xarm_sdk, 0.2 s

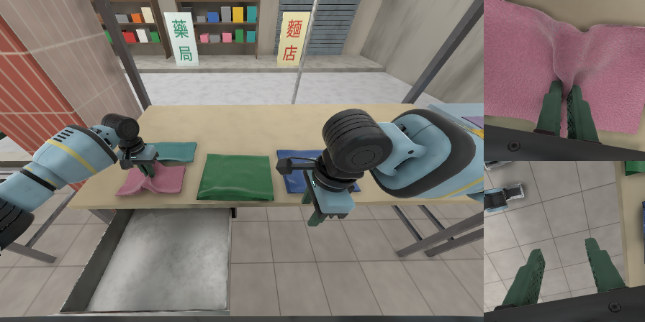R 384 -161 961, 0 0 -100, 100 -1 0, 46. L 603 352 840, -1 -1 -100, 0 100 -1, 8. Base. Head 0 45. Camera 194 0 1317, 71 0 -71, 0 -100 0
right.set_servo_cartesian([384.3, -160.6, 961.5, 179.7, -0.1, 89.5])
right.set_gripper_position(353)
left.set_servo_cartesian([603.0, 352.0, 839.8, -179.3, -0.6, 179.9])
left.set_gripper_position(65)
base.move(0.0, 0.0, 0.0)
head.move(-0.1, 45.0)

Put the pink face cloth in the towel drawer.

right.set_servo_cartesian([384.2, -160.8, 961.5, 179.7, -0.1, 89.5])
left.set_servo_cartesian([602.8, 352.0, 866.0, -179.3, -0.7, 180.0])
left.set_gripper_position(39)
head.move(-0.2, 45.0)
